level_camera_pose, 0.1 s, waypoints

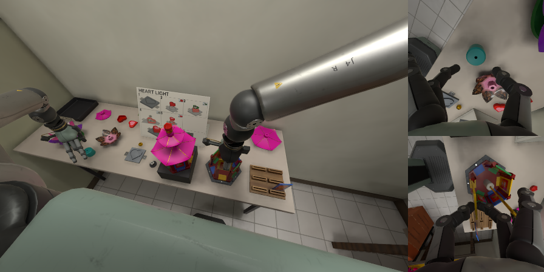R 90 497 244, 1 100 9, 19 -9 98, 0, tips 0 -10 144, 23 81 144, 0 6 146, -23 78 145. L -661 632 401, 1 100 -3, -42 3 91, 62, tips 0 41 145, 23 -103 129, 0 -39 147, -23 -103 129. Base. Head 13 53. Camera 1498, 0 81 59, 100 0 0
R523624311501600509519491598000t500500500i500500500m500500500r500500500 L335658350501600497458503591062t500500500i500500500m500500500r500500500 B500500500 E500500

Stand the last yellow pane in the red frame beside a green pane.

R524625312500600510520490597000t500514493m500478488r500502499 Li500501500r500501500
